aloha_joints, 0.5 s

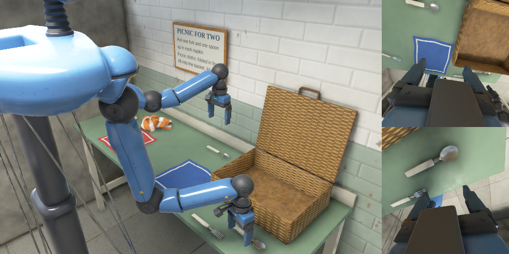R joints 42 3 104 0 -107 -29, 356 -461 910, 0 0 -100, -22 -98 0, 84. L joints -29 58 57 0 -115 29, 633 -86 1155, 0 0 -100, 0 -100 0, 94. Torso joints 775. Base. Camera -274 -946 1772, 57 67 -47, 75 -66 -3
[-0.499, 1.008, 1.002, 0.000, -2.010, 0.499, 1.00, 0.725, 0.049, 1.809, -0.002, -1.859, -0.502, 0.89, 0.775, 0.000, 0.000, 0.000]

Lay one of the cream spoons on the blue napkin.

[-0.499, 1.008, 1.002, 0.000, -2.010, 0.499, 1.00, 0.689, 0.058, 1.788, -0.002, -1.849, -0.144, 0.82, 0.775, 0.000, 0.000, 0.000]
